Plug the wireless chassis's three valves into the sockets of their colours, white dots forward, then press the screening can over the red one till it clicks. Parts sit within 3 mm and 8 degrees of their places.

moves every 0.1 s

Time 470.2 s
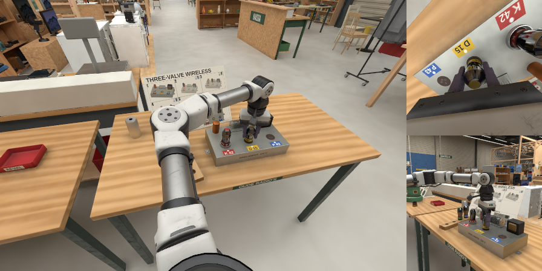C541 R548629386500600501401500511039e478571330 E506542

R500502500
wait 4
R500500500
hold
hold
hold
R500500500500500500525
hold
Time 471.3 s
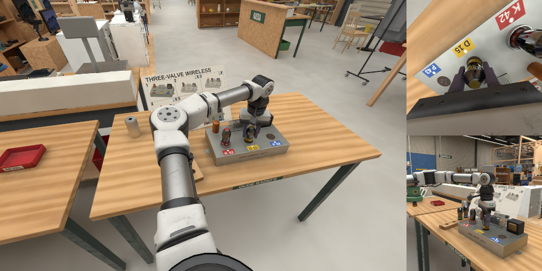C542 R548629385500600500401500511039e477570329 E506542

hold
hold
hold
hold
hold
hold
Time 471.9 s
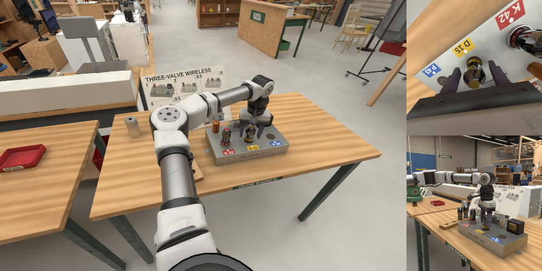C542 R548629385500600500401500511064e477570329 E506542

R500490500500500500506
R499478499500501500500
R493464497502507502500
R485458496505514504500
R475465494509524505500
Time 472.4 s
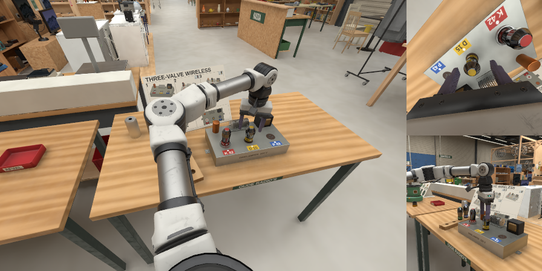C542 R545616384497600504402497521070e475563327 E506542

R468477493512531506500
R464487492512535505500
R465491490511536504500
R466494488509536505500
R468496487506537506500
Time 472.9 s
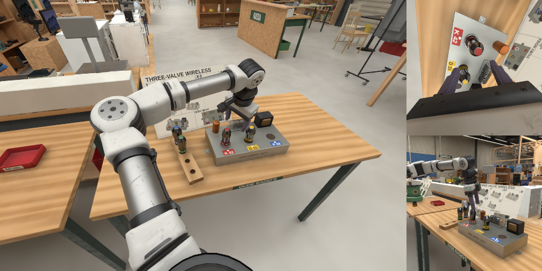C542 R527608379498597526433479571070e453557315 E506542

R470498486503537508500
R471500486501537511500
R471501486501537513500
R471501487500536514500
R469501491500536515500
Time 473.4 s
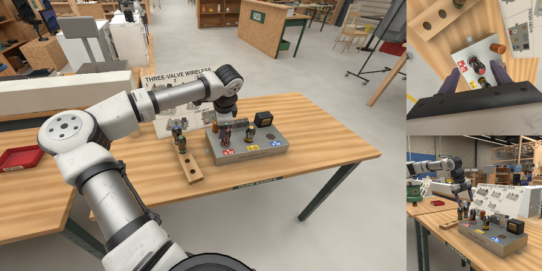C542 R512608372498595530497470595070e438558303 E506542

R466501496500536516500
R461501503499535517500
R457501510498533519500
R452502518497530520500e492500490
R449503524497527521500e495499493
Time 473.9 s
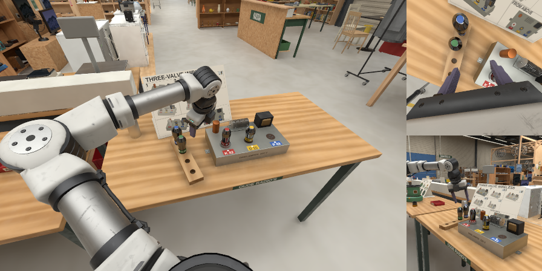C542 R490608375487594532561482577070e432557295 E506542

R450509528499523519500
R456515527501519516500
R470519521501512510500
R484519514501505505500
R495512507
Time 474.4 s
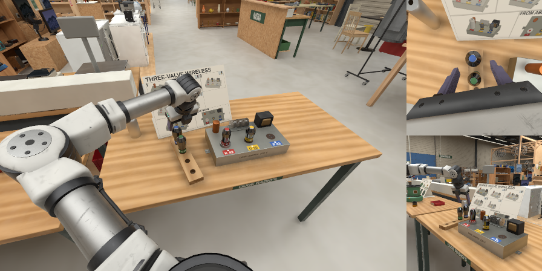C542 R471616386475590536582500557070e430559294 E506542

hold
R500500500500500500500
hold
hold
R497509504
R494518507
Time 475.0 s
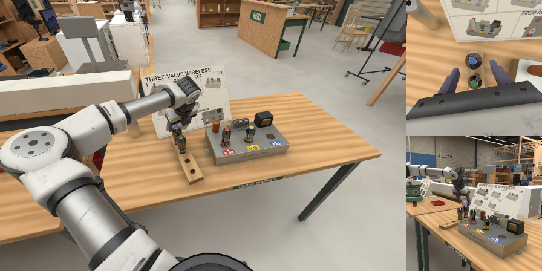C542 R470618387475590536582500557070e430560295 E506542

R491526510
R491529512
R493525511
R496518508
R498509504500500500500
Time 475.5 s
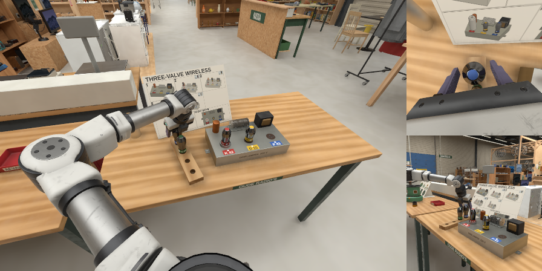C542 R466630392475590536582500557070e430567297 E506542

hold
hold
R500500499500500500460
R499500500500500500460
R499500500500500500460
R500500500
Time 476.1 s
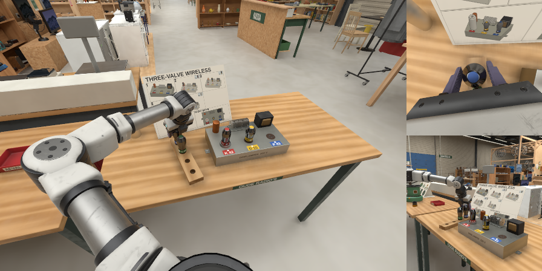C542 R466631393475590536582500557047e430568297 E506542

R501500500500500500460
R500500500500500500490
R500500500500500500490
R500500500500500500490
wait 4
R500492500
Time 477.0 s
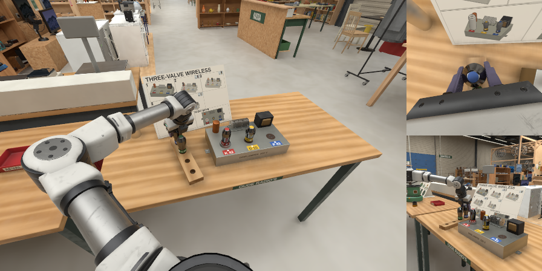C542 R466631393475590536582500557044e430568298 E506542

R500482500
R501472500
R505466500
R517460500500502500500
R529457499500504500500
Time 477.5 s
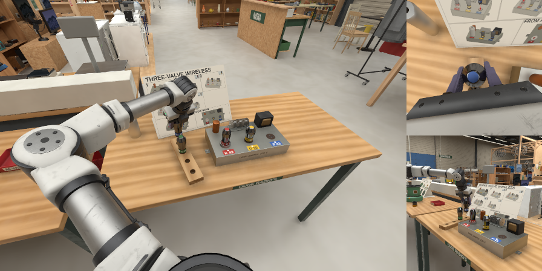C542 R469616393475590536583500556044e432560297 E506542

R539459499500505500500e516482511
R545464499500505500500e519486515
R548468500499506500500
R550470500499507500500
R552473500500508500500
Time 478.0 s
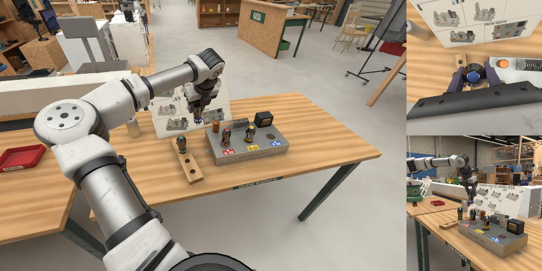C542 R493598393479590538588500547044e443551305 E506542

R553475500501508500500e525501521
R555478500500509499500e527506523
R555483501500510499500
R557488501500511500500
R558493501500511500500
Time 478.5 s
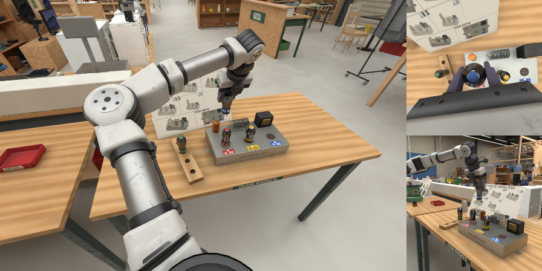C542 R522587393486590541595500531044e459550316 E506542

R558502502500510500500
R557510502500509500500
R556516502500508500500
R555520502501507499500
R553524501501506499500
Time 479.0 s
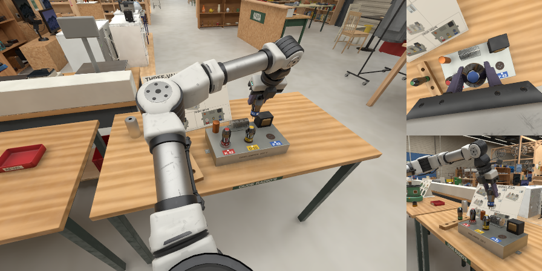C542 R552593394493590543599500516044e478552325 E506542

R551527501500506500500
R545531501500506500500e532520511
R538533501500505500500
R524530501
R512523500
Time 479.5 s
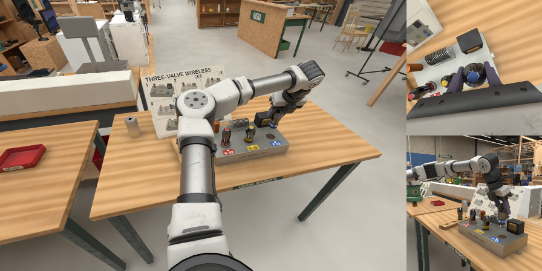C542 R573608395496590543600501507044e494561330 E506542

R504513500500501499500
hold
hold
hold
R500501500
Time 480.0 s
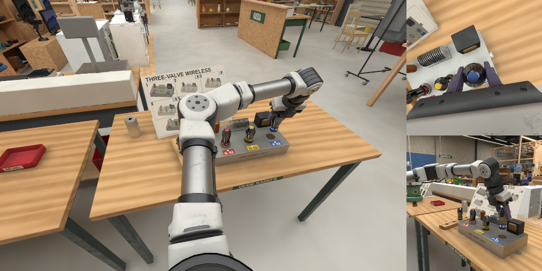C542 R574612395498590543600500506044e495563331 E506542

R500503500501500500500
R500505501
R500506501501500500500
R500506501
R500505500501501501500
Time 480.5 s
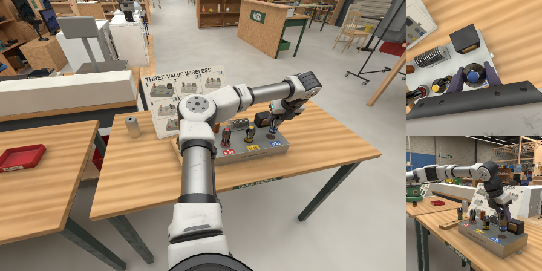C542 R574615396497590544600500506044e494564331 E506542

R500505500
R500505500
R500506500
R499506500
R500506500
